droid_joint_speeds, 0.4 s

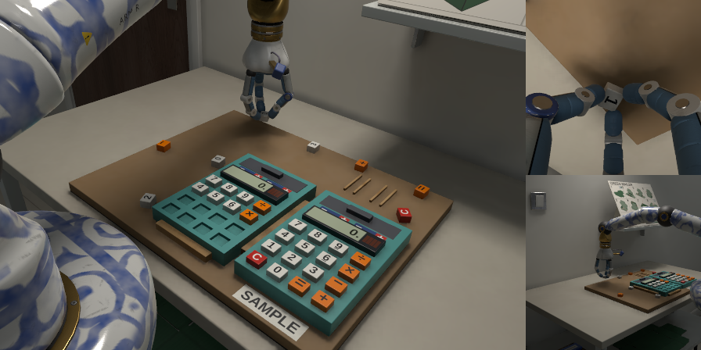R joints -17 66 0 44 -1 70 -97, 671 186 866, 0 -1 -100, -41 91 -1, 20, tips 0 -18 146, 16 9 146, -15 9 146. Torso joints 534. Base. Camera 17 -328 1252, 66 51 -55, 64 -77 5

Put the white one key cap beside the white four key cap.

[-0.18, -0.82, -0.31, 1.54, 0.33, -0.77, 1.10, 0.96, 0.000, 0.000, 0.000, 0.000, 0.000, 0.000, 0.000, 0.000, 0.000, -0.001, 0.000, 0.000, 0.000]
